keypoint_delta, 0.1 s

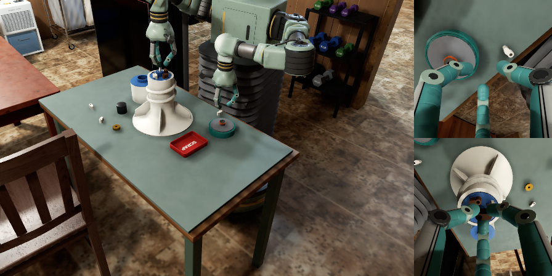R -146 518 1126, 0 100 1, -100 0 1, 13, tips 0 -14 147, 12 7 146, -13 8 146. L 87 696 1152, 0 100 0, -46 0 89, 36, tips 0 30 146, 21 -12 147, -21 -12 147. Base. Camera 1550, 2 61 80, 100 -3 0

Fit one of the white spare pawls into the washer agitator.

R521542461488501496515501504t500503499i497500499m502498499 L501506526496500489503501512t500498500i496503499m504502499
